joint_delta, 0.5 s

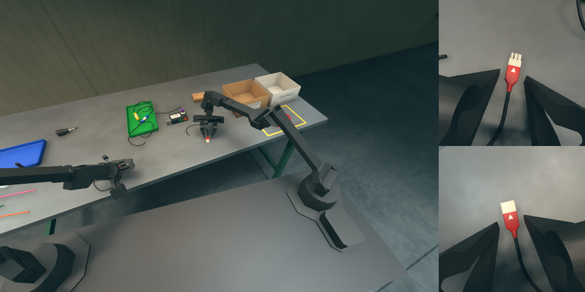R joints 32 57 38 22 100 45, 472 -125 14, -40 18 -90, 23 97 9, 30. L joints 45 7 134 -70 34 -67, 392 293 11, 63 12 -76, 17 -99 -1, 30. Camera -132 -20 653, 63 -17 -76, -26 -96 0

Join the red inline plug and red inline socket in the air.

R499493514500490500474 L502501499500499500473
